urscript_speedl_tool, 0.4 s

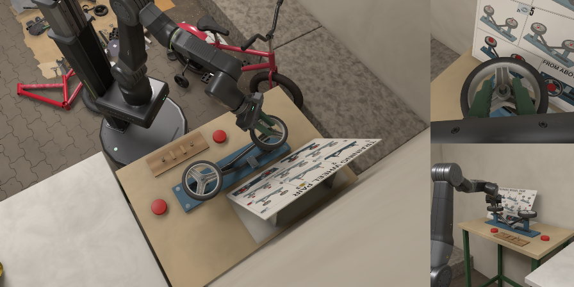R 203 808 434, 76 60 -25, -31 0 -95, 28. Camera 964, 3 91 42, 100 -3 0

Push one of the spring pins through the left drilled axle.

speedl(in_tool([-0.015, 0.025, -0.088, -0.06, -0.01, 0.04]), a=5)
rq_move(212)
